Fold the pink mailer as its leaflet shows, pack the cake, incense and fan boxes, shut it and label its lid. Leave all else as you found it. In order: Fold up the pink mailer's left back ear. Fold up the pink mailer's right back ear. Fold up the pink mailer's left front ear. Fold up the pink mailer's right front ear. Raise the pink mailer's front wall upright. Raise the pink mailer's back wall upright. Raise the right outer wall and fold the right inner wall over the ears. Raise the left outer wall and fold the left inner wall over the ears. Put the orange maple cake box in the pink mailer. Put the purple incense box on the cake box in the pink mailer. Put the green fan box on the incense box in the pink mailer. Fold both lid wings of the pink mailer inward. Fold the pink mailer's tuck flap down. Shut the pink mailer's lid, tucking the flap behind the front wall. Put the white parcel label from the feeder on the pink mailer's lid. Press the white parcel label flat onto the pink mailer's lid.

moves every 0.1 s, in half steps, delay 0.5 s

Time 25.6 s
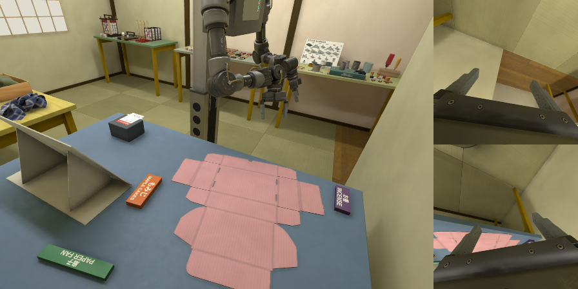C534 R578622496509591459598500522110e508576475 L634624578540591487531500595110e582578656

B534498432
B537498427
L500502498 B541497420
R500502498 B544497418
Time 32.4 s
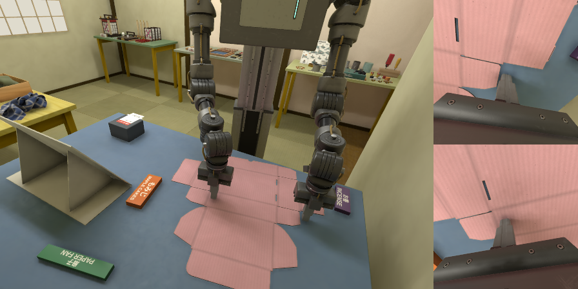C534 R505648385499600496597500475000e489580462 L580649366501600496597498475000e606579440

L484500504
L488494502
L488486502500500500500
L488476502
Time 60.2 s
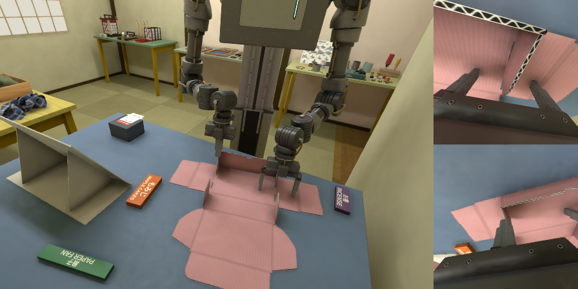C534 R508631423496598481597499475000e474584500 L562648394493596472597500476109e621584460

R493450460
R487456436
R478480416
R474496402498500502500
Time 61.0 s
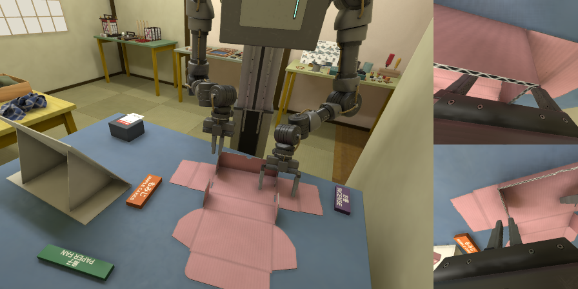C534 R505623415496598481597500475013e482585497 L562648394489589455597500477110e632582456

R476502402498500500495
R476506404
R476518410
R485546436498500500500
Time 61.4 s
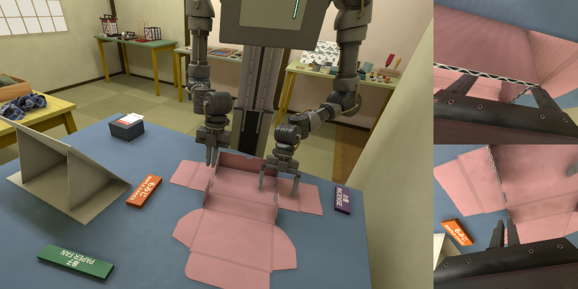C534 R500623396495598480597500476004e484584481 L562648394489589455597500476110e632582457

R493574466
R498594492498500502500
R498592500
R500564504498500500500e478496498
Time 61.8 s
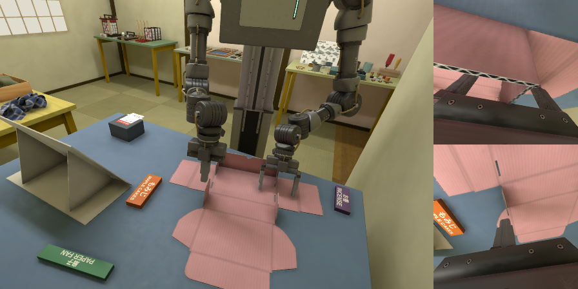C534 R495624377495598479597500475000e483581465 L562648394489589455597500476110e632582457

hold
R502506500
hold
hold
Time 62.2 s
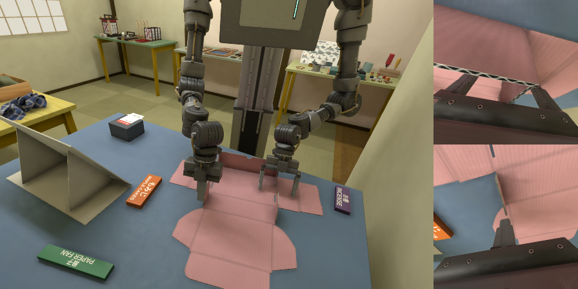C534 R494638371494597478597500476000e478577457 L562648394489589455597500476110e632582457

R500502498
hold
R502504496
R502504494
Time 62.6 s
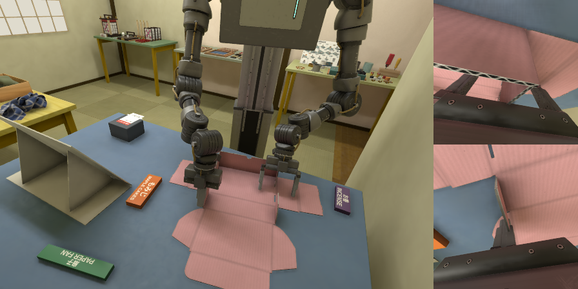C534 R494643372494597477597500475000e475577456 L562648394489589455597500476110e632581457

hold
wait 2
R500502492
R500502490500498500500 L504536504
R504502500
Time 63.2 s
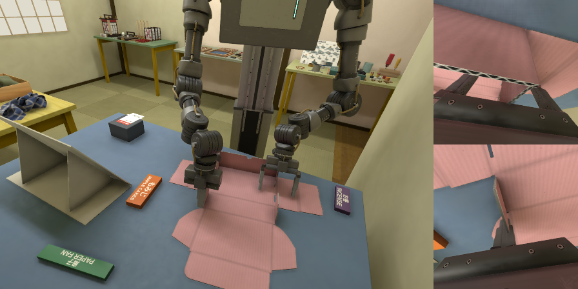C534 R494643371494597477597500475000e475577456 L562648394489589455597500476110e632582457

R506500518
R506486524
R504468520
R506460520
R506460522
R509464528500500502500
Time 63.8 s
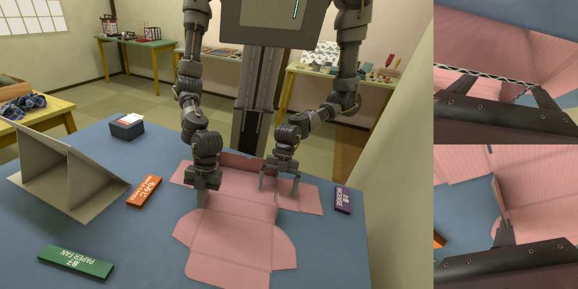C534 R494643371495597477597500476000e475576455 L562648394489589455597500476110e632581457

R509468532
R511474538
R513480542500500500500
R515492548
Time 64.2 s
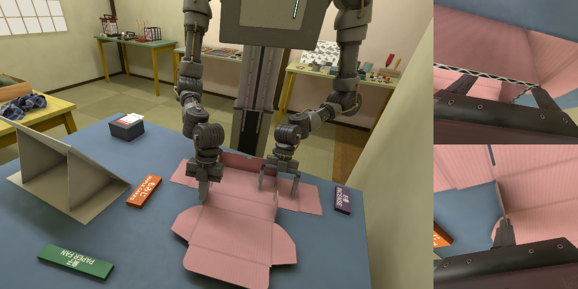C534 R495638375495597477597500476000e476579461 L562648394488589456597500475110e633581457

R513498550
R513504554
R513510556
R515520556
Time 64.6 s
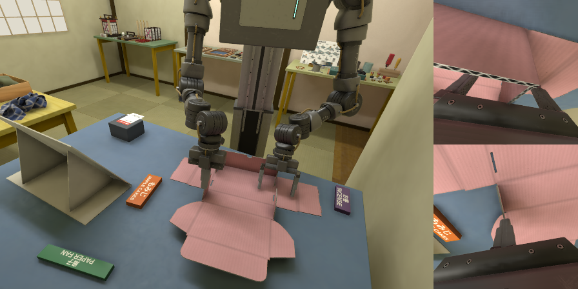C534 R497630381494597475597500476000e477581467 L562648394487589456596500473110e633581457

R513528554504500500500
R511536546
R507540532502500500500 L510532496
R500538514502500500500 L508518494494490500500
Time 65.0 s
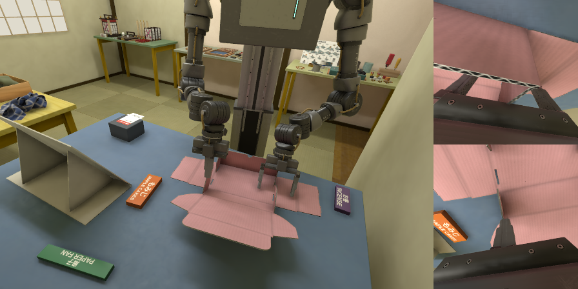C534 R499627390494596474597500476000e477583475 L562648395487589456596500472110e633581457

L506504492494490500460
R494526492 L504500486488492502460
L500498486480496504460e512492482
L502500490482498504460
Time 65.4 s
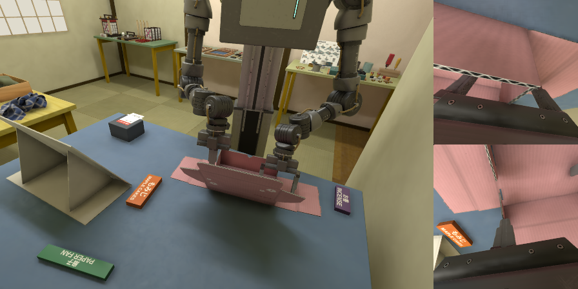C534 R502627401494596474597500476000e475584484 L562648395487589456596500472110e633581457

L502502498490500502460
L502506500496500500460
L502506500498500500460
L502506498498500500465
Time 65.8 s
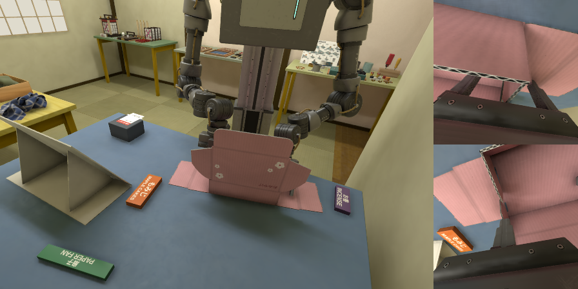C534 R502631403494597475597500477000e472584485 L562647394489588454597500476092e633582456

R500508500502500500513
R500502500
R496494500 L498508500
R484470504504500500500
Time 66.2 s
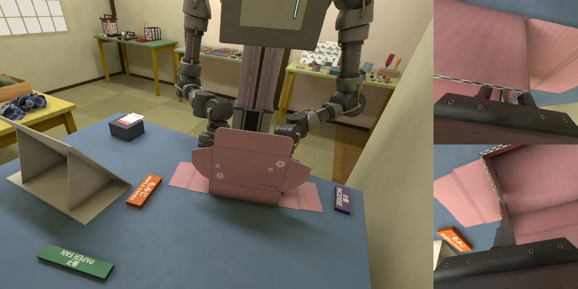C534 R502631402494596474597500477000e472583485 L562646393488584448597500477035e634581454

R466452513506500500500 L500510500
R440466525510500498500
R417494534510500498496
R405512540512500500500
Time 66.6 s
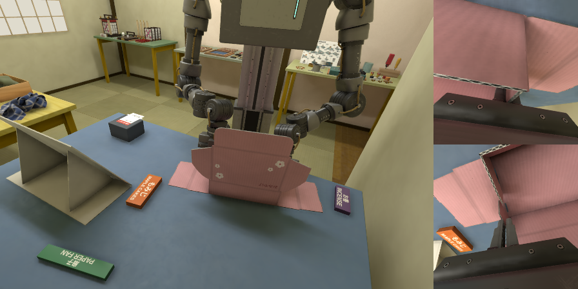C534 R502631403494597475597500477012e472584485 L562646392488584448597500478003e634581454

R401514538510500500487
R401514538510502500500
R403514538510502500500e530500499
R409524536510500500500e514500492
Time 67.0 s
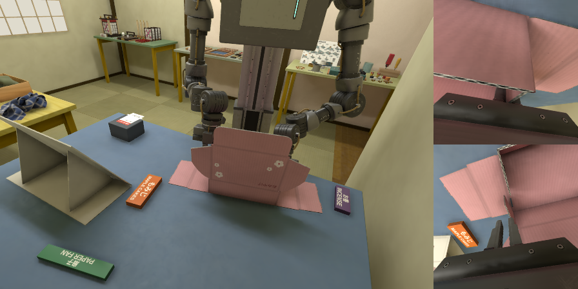C534 R496624405495598478597500477013e481585490 L562646393488584448597500477002e634581454

R419540532510500500500e496500492
R446568519510500500500e466502499
R474584509510500500500
R492564502
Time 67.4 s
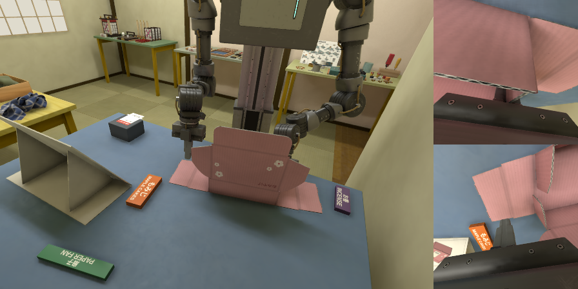C534 R477626413497599485597500477000e490584495 L562646393488584448597500477002e634581454

hold
hold
hold
hold
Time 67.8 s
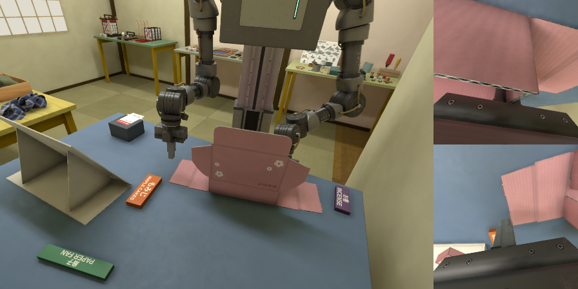C534 R462634419497600492597501477000e491584494 L562646393488584448597500477002e634581454

hold
R500518502 L502514498
R500534504502498500500 L502516500
R500536504 L502520500
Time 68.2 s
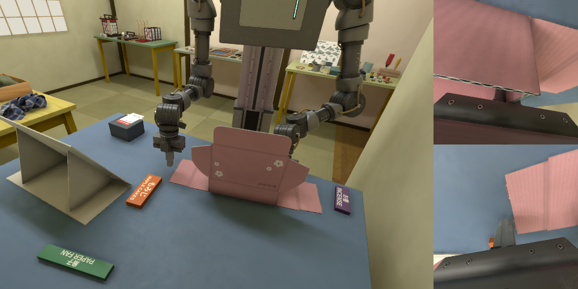C534 R461642420497600495597501477000e486585495 L562646393487584447597500477002e634581454

R500524498 L502524500
R500514496 L502528500
R500510496 L502532500
R500508496
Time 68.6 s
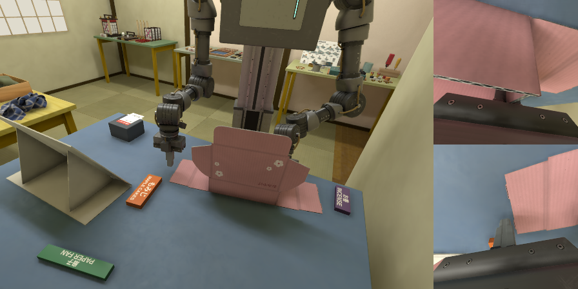C534 R461643420497600495597501477000e486585495 L562646392487584447597500477002e634581454

R500508496
R500508496
R502506496
R506504494
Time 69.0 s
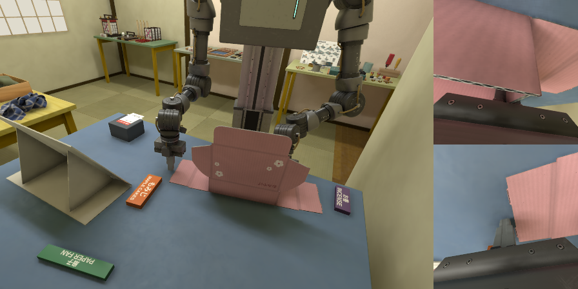C534 R461648421497600496597501478000e483585496 L562646392487584447597500477002e634581454

R510504494
R516504492
R518504492
R518502494
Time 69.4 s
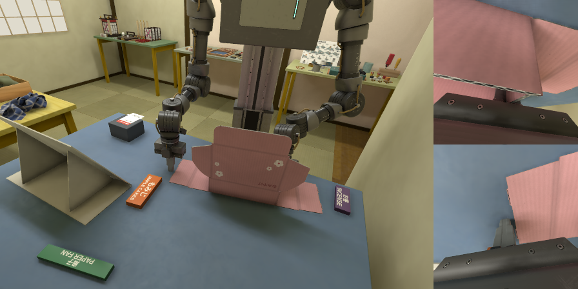C534 R461649421497600496597501478000e482585496 L562646393488584448597500478002e634581454

R514500494
R508496496500500500500
R508488494
R510480494
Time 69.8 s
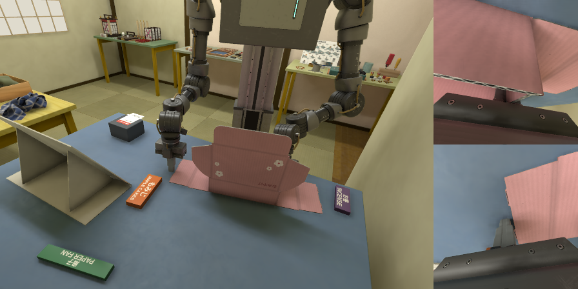C534 R462649420497600496597502477000e481585496 L562646393488584448597500478002e634581454

R512472494
R516466492
R520464492
R528464489
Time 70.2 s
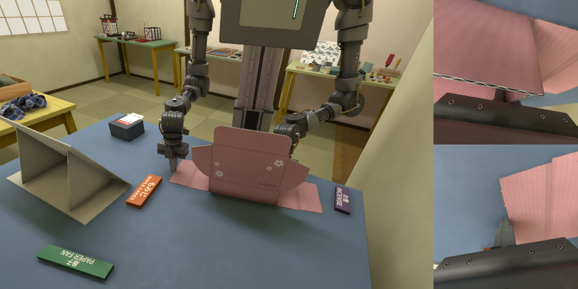C534 R464649420497600496597502477000e481585496 L562646393488585448597500478002e634581454

R532468489
R536472487
R538478487
R544488487
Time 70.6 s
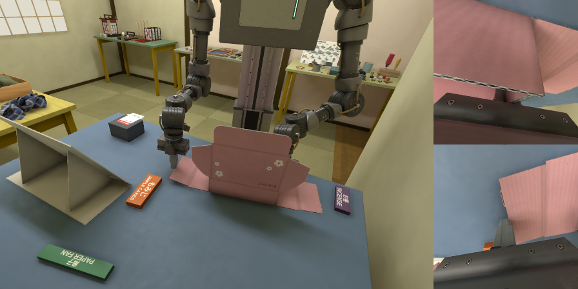C534 R464644420496600496597503477000e484585496 L562646393488585448598500478002e634581454

R546500487
R540514487
R522518490500500498540
R510514494500500498540
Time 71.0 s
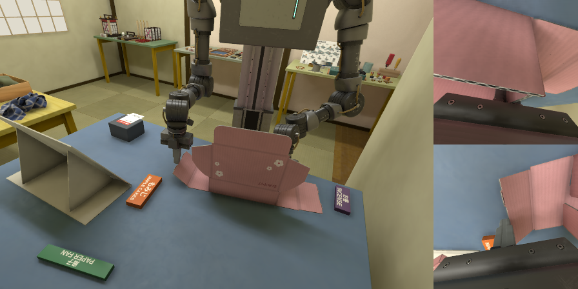C534 R468637419496600495597503477000e487585496 L562647393488585448598500478002e634581454

R504508496500500500540
R502502496500500500540
R502502496500500500528
hold
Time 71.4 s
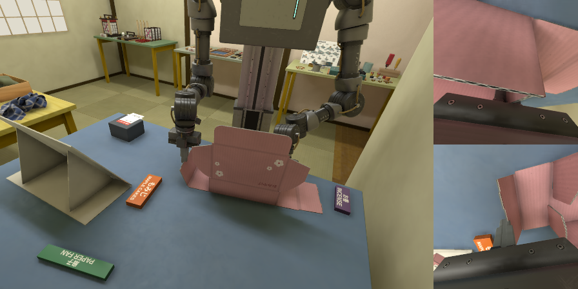C534 R476635417497600495597502478000e487585495 L562647393488585448598500478002e633581454

hold
hold
R498502496
R492504498
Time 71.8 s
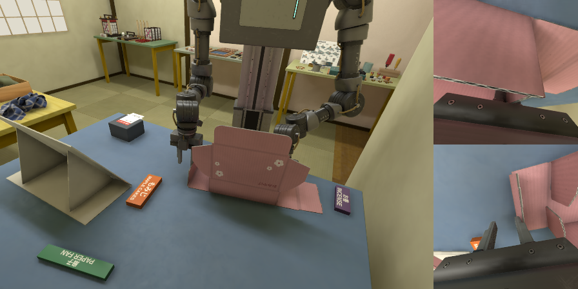C534 R477637417497600495597502478046e486585495 L562647392488584448598500478002e634581454

R486504498
R480504500
R482502500
R496492498494500500500
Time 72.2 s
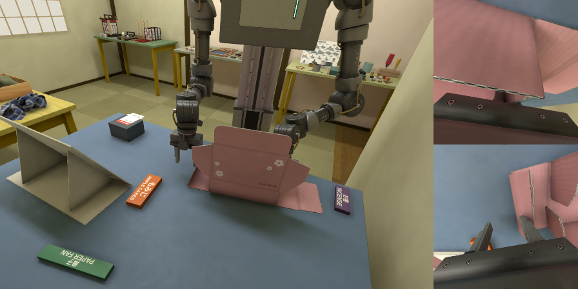C534 R477637417497600495597502478060e487585496 L562647392488584448598500478002e634581454

R514480494484500500500
R528470489478500502500
R532466487474500505500
R536466485472500507500
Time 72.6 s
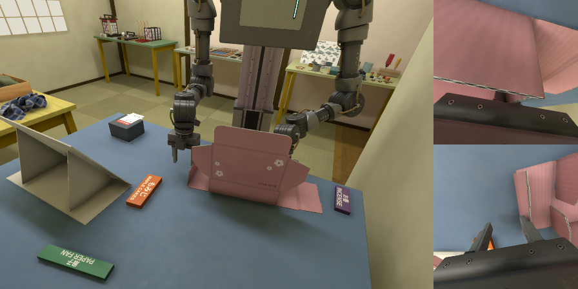C534 R474637418497600495597502478060e487585496 L562647392488584448598500478002e634581454

R542468483472500507500
R542476485474498505500
R542482483478498502500
R540488489482500500500
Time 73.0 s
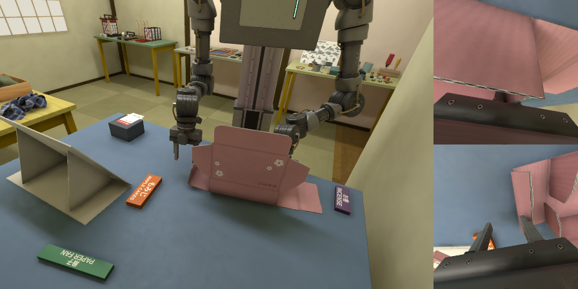C534 R477633417496599484597500477060e487584500 L562647392488584448597500478002e634581454

R542496493484510492500 L504526500
R546504497486518484500 L504524500
R554508497488524478500e438456401 L504520500
R554512499488526478500e458458393 L502516500
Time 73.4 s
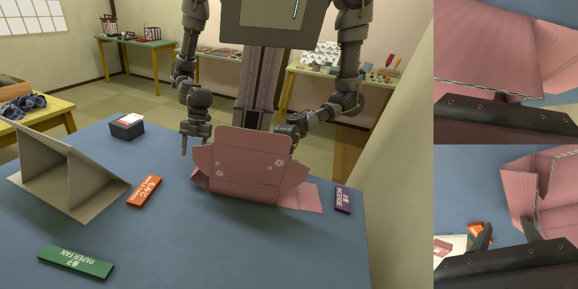C534 R484626415491594466597501478060e464582505 L562647392488584448597500478002e634581454

R542520497492518484500e484472416 L502514500
R532528499e509494454 L502510498
R522522500e514504484
Re510506496
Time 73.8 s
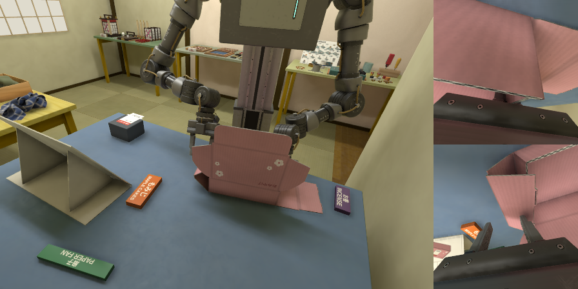C534 R492625414493590456595493470060e437572488 L562647392488584448598500478002e634581454

R502504500 L500508500
hold
hold
hold
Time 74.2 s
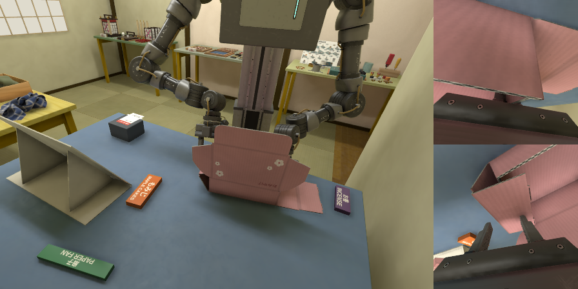C534 R499629413495588452590483460060e432565471 L562647392488584448597500477002e634581454

hold
R504502498
R524504492
R544504487
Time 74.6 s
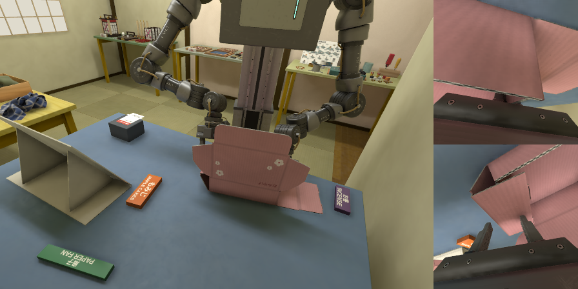C534 R500629414496588453590483461060e433566471 L562647393488584448597500477002e634581454

R552506483
R544510481500500500495
R524520482504494506500
R504526486506488512489
R490530488506484514500
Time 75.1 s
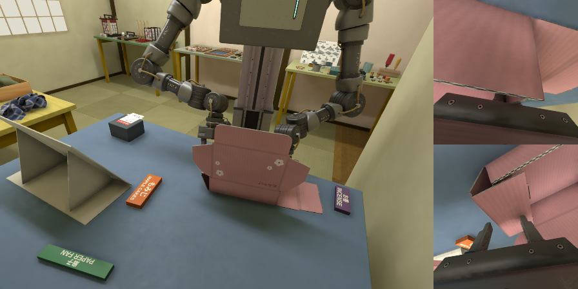C534 R503630413496588452590483461060e434567470 L562647393488584448597500477002e634581454

R490532488506482514490
R488528488506482516500
R490526494506482514490
R488520496502490510492
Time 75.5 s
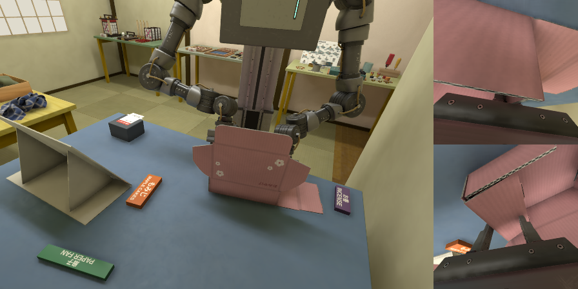C534 R509632410495589454592486463051e442570466 L562647392488584447598500478002e634581454

R490524500
R492536500500500500500
R492552502502500500469
R490546504e502500496
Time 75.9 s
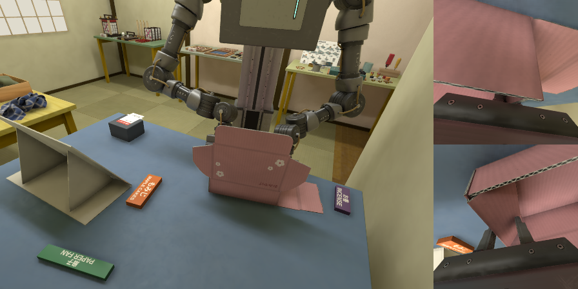C534 R507637408491590457596497474033e445573468 L562647392489584447598500478002e634581454

R484524504e492494496
Re490494500
hold
L500508500
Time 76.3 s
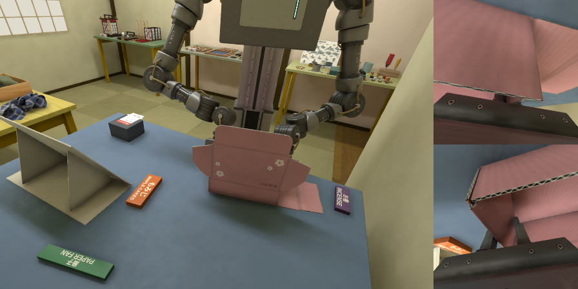C534 R506642408490590457597500477031e445572467 L562647392488584447598500478002e634581454

hold
R500506496496500500500
hold
hold
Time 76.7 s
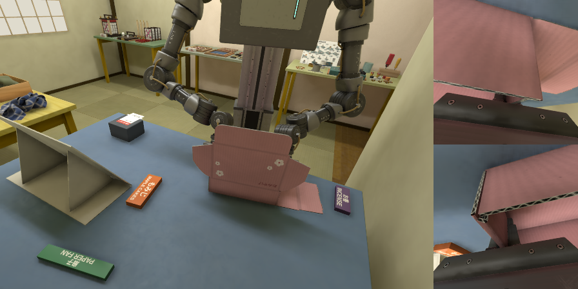C534 R504646409490591459597500477008e446573469 L562647392488584448597500477002e634581454

hold
L500500498500500500500
hold
R498506498
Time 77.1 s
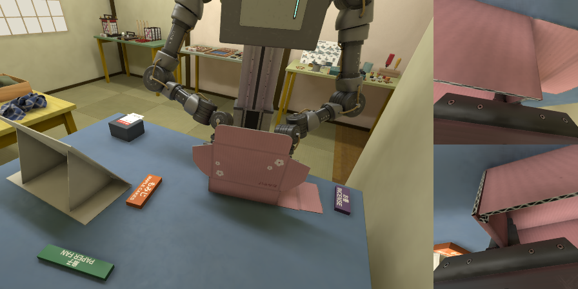C534 R504646409490590458597500477008e445572469 L562647393488584448597500477002e634581454

hold
hold
L500500500500500500500
hold
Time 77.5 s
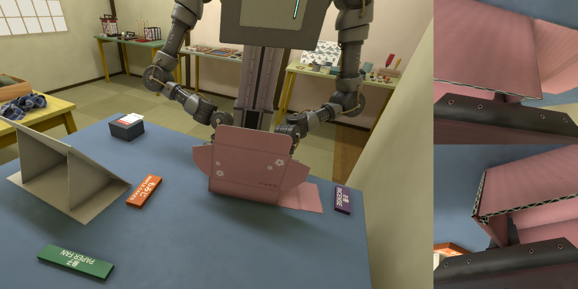C534 R504646409490590458597500477008e445572468 L562647393488585448597500478002e634581454

hold
hold
R498506500500500500509 L500500500500500500533
hold
hold
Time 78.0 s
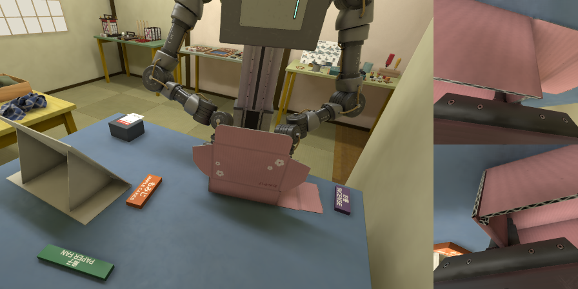C534 R504646409490590457597500477008e445572467 L562647393488585448597500478002e634581455

hold
hold
hold
L500498500498500500500
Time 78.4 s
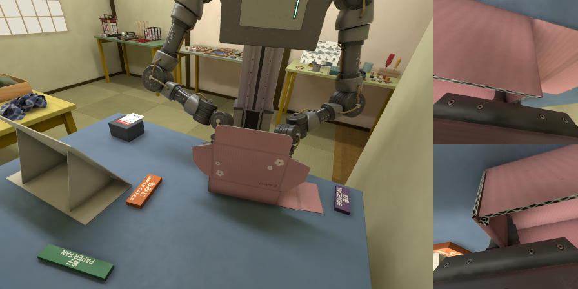C534 R504646409490590457597500477008e445572467 L562647393488585449598500478002e634581455

R498512498 L502474510496502500500
R498518498 L504442522
R498522500 L507420530
R498528500 L511416530
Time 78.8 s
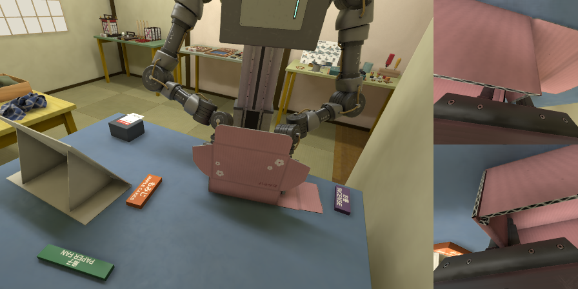C534 R504646409490590457597500478009e445572467 L562647393488585448597500478035e634581455

R498532500500502500509 L530432517506500498500
R498534500 L552452501512500498497
R498534500 L562474485516498496500
R498534500 L558492479516500496500e522514596
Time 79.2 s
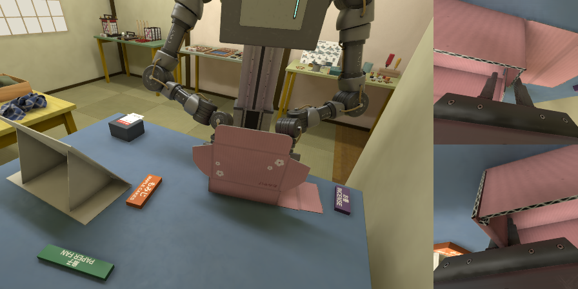C534 R504646409490590457597500477009e445572467 L563639396488584447597500477035e636580454

R498532498 L552502479516500496497e482526622
R498532498 L554506479516500496500
L561504473516498494497
R498534498 L569506471518498494500
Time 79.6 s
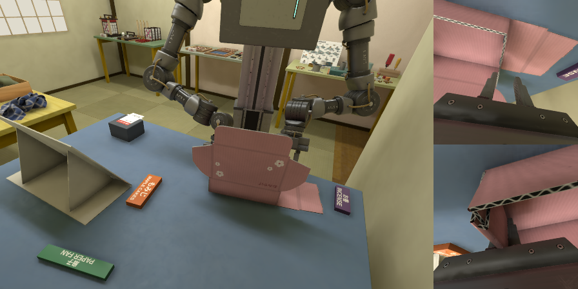C534 R504647409490590458597500477009e445572467 L570627399488586451597500477033e643577448

L579506466522498494497
L585508466524498494500
L585516464526500491497
L579528466526500491500
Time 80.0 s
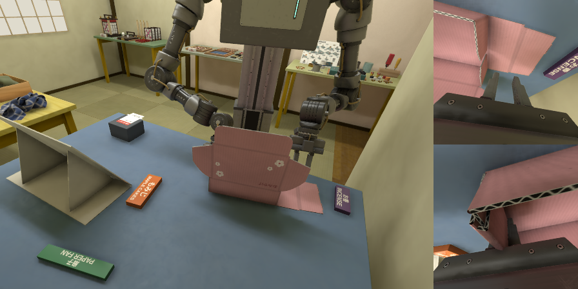C534 R504647409490591459597500477010e446573469 L581626396491592461597500477026e640581470

L559552473528500491497
L532576487528498491500
L510568496522498492497
L502536498
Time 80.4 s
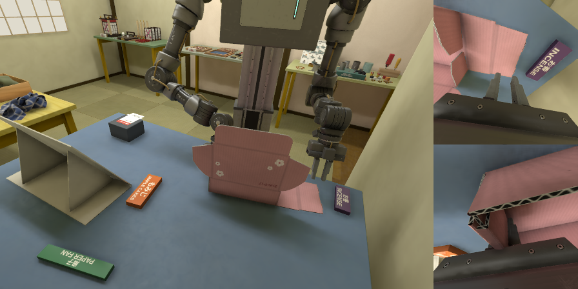C534 R504647409490591459597500477010e447573469 L597628391495597475597499477020e617584480

L500508496502500498497
hold
L498500496500500500497
hold
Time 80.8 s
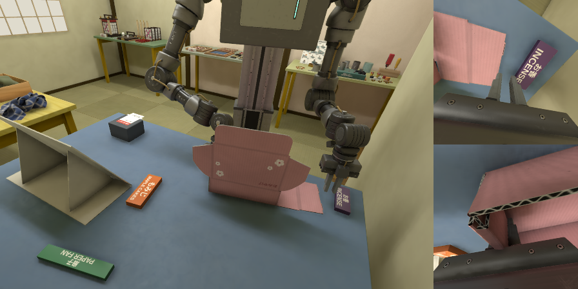C534 R504647409490591459597500477010e446573469 L607639388500600494597499477014e613585470

L498502494500500500497
L496502492
L496502492
L496502492
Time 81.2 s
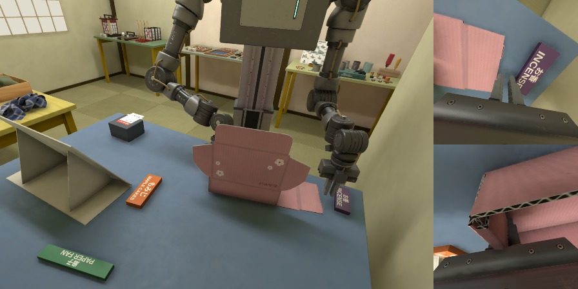C534 R504647409490591460597500477010e447573469 L607642388501600496597498477007e615585467

hold
hold
hold
hold
